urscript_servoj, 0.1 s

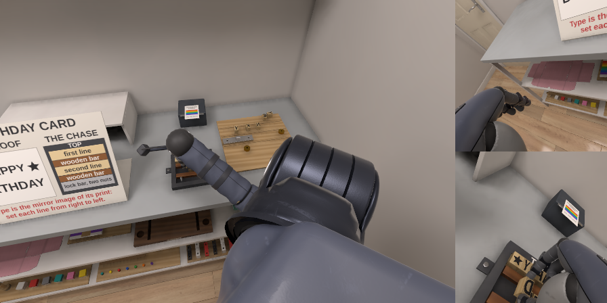R joints 2 18 9 114 -6 -91 42, 463 -409 62, 0 1 -100, 65 -76 -1, 11, tips 15 28 124, 15 64 125, 7 45 63, -10 42 56, -22 42 51. L joints 57 46 -70 95 38 -62 54, 611 227 99, 0 0 -100, -100 0 0, 96, tips 15 12 123, 21 -106 124, 4 -106 125, -13 -107 122, -28 -104 102. Torso joints 794. Base. Head -60 48. Camera 89 -68 653, 33 -58 -75, -87 -50 0
servoj([0.0287, 0.3184, 0.1576, 1.9894, -0.1132, -1.5828, 0.7341]) # right
rq_move(226) # right
set_thumb([0.015, 0.028, 0.124]) # right
set_index([0.015, 0.064, 0.125]) # right
set_middle([0.007, 0.045, 0.063]) # right
set_ring([-0.010, 0.042, 0.056]) # right
set_little([-0.022, 0.042, 0.051]) # right
servoj([0.9972, 0.8071, -1.2289, 1.6602, 0.6718, -1.0897, 0.9363]) # left
rq_move(0) # left
set_thumb([0.015, 0.012, 0.123]) # left
set_index([0.021, -0.106, 0.124]) # left
set_middle([0.004, -0.106, 0.125]) # left
set_ring([-0.013, -0.107, 0.122]) # left
set_little([-0.028, -0.104, 0.102]) # left
set_torso([0.794])
set_base([0.000, 0.000, 0.0000])
set_head([-1.0527, 0.8422])

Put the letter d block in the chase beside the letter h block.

servoj([0.0258, 0.3141, 0.1576, 1.9904, -0.1209, -1.5840, 0.7406]) # right
rq_move(255) # right
set_thumb([0.016, 0.040, 0.121]) # right
set_index([0.017, 0.053, 0.123]) # right
set_ring([-0.011, 0.042, 0.057]) # right
set_base([0.000, 0.000, -0.0001])
set_head([-1.0515, 0.8423])
